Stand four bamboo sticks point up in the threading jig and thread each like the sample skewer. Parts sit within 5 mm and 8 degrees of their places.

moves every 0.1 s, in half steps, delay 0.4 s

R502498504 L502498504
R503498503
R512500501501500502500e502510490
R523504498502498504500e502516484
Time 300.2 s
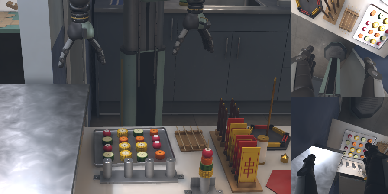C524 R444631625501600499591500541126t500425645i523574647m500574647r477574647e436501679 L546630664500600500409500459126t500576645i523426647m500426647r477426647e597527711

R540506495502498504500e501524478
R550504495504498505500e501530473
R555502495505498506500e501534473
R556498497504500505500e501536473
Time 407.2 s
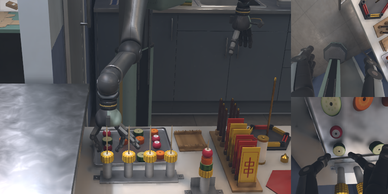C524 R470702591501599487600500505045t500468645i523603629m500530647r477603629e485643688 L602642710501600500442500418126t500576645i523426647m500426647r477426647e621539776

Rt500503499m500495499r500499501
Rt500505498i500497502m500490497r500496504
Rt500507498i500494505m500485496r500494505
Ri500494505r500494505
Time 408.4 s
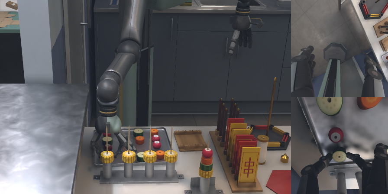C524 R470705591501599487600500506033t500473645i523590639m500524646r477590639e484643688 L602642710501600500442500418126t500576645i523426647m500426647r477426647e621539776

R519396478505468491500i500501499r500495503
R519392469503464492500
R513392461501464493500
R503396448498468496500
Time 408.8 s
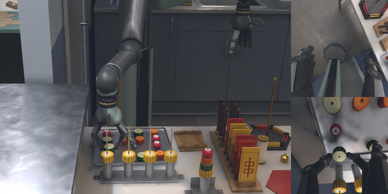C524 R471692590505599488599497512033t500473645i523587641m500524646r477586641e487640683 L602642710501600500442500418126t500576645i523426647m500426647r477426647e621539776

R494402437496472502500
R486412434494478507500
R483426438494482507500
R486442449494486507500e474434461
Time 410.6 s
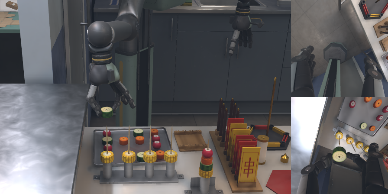C524 R471648563508599489583499555033t500473645i523584643m500524646r477582644e482608656 L602642710501600500442500418126t500576645i523426647m500426647r477426647e622539776

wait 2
R500510504
R500524504
R500532504
R499530503498498501500
R500528504
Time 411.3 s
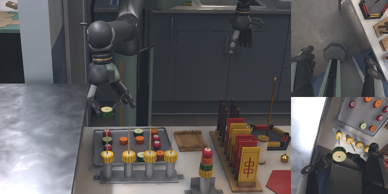C524 R471649563508599489583499555033t500473645i523584643m500524646r477582644e482609657 L602642710501600500442500418126t500576645i523426647m500426647r477426647e622539776

R500522504
R500522504
R500526504497500499500
R498534505494500496500
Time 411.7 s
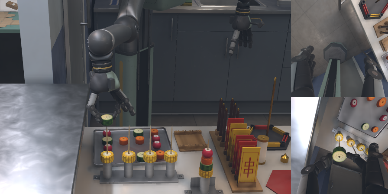C524 R471657563508599489583500556033t500473645i523584643m500524646r477582644e481611658 L602642710501600500442500418126t500576645i523426647m500426647r477426647e622539776

R498540505493502494500
R501542506491504495500
R501542506491508495500
R501544506491510495500
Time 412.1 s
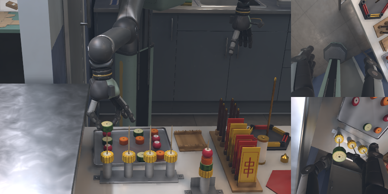C524 R471663563509599487583500556033t500473645i523584643m500524646r477582644e481613659 L602642710501600500442500418126t500576645i523426647m500426647r477426647e622539776

R498542505491512495500
R501546506494508496500
R500540504
R500530504497500499500
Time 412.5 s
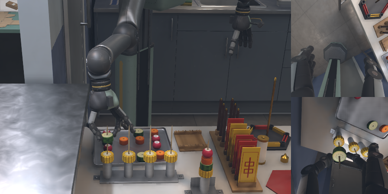C524 R471675564512597480586500550033t500473645i523584643m500524646r477582644e481619663 L602642710501600500442500418126t500576645i523426647m500426647r477426647e622539776

R499514503
R500506504
R500498504
hold
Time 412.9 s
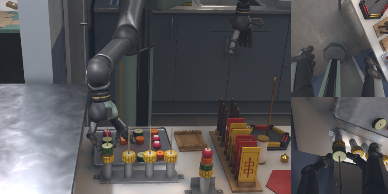C524 R471683564513596477588500548033t500473645i523584643m500524646r477582644e481622666 L602642710501600500442500418126t500576645i523426647m500426647r477426647e622539776

hold
Rt500506499i500504498m500491498
Rt500502499i500501499m500497499
Rt500499500i500499500m500501500
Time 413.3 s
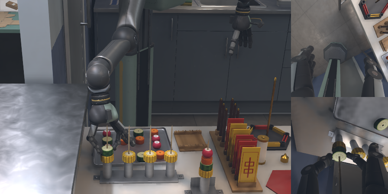C524 R471684564513596477588500548033t500473645i523584643m500524646r477582644e481622666 L602642710501600500442500418126t500576645i523426647m500426647r477426647e622539776

Ri500499501
R499490503500502500500t500499500
R499480503t500499500m500501500
R499464503503500501500t500497500i500503499m500503500r500504498
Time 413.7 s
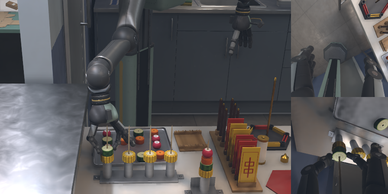C524 R471684564513596477588500548036t500472645i523584643m500526646r477582644e481622666 L602642710501600500442500418126t500576645i523426647m500426647r477426647e622539776

R502452504505496502500t500496500m500504500
R501446502506492504500t500497500i500507495r500508495
R499444503507488506500r500512492
R499446503509490505500i500511492r500513491
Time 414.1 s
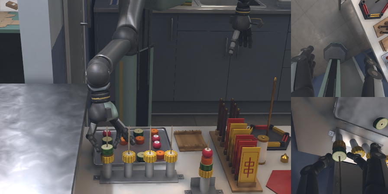C524 R471679564513597478588499548040t500470645i523586642m500528646r477584643e481622665 L602642710501600500442500418126t500576645i523426647m500426647r477426647e622539776

R501448502509494505500
R500446500509496505500i500508494r500505496
R501450502508498503500i500504496r500504497
R500466504503500503500i500504496r500504496
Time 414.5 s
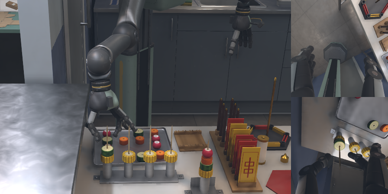C524 R471669564511598484584500554044t500468645i523590640m500530646r477595636e481616661 L602642710501600500442500418126t500576645i523426647m500426647r477426647e622539776

R500484509i500506495r500504497
R499494518500504500500r500504496
R502496528500508500500
R514508540500518500500r500502498
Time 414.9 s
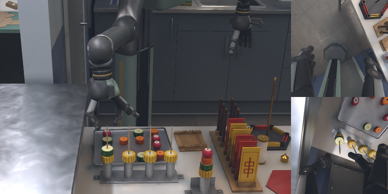C524 R471660563508599489584500555045t500468645i523597633m500530646r477599632e481611658 L602642710501600500442500418126t500576645i523426647m500426647r477426647e622539776

R529524550498528501500
R547542556498538501500
R559554554498546501500
R566562554496550502500
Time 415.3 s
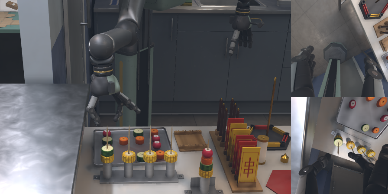C524 R472660568507599488587500549045t500468645i523603629m500530646r477603629e484618662 L602642710501600500442500418126t500576645i523426647m500426647r477426647e622539776

R566564554496548500500
R566568554496548500500
R560566550494548501500
R550568543493546499500
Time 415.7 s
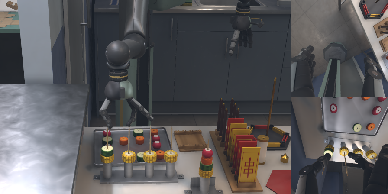C524 R486673581500599484599502513045t500468645i523603629m500530646r477603629e490634676 L602642710500600500442500418126t500576645i523426647m500426647r477426647e622539776

R539568533495542498500
R522554521495532498500
R509538509496520500500
R502520505497512499500
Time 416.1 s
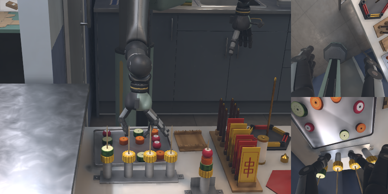C524 R497686589495598481598502482045t500468645i523603629m500530646r477603629e491644690 L602642710501600500442500418126t500576645i523426647m500426647r477426647e621539776

R500508504
hold
hold
hold
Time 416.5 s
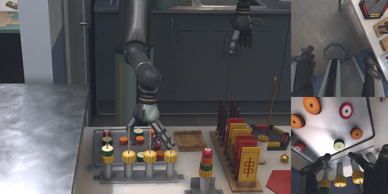C524 R500696592491598480593501463045t500468645i523603629m500530646r477603629e490646693 L602642710501600500442500418126t500576645i523426647m500426647r477426647e621539776

hold
hold
R500496500
hold
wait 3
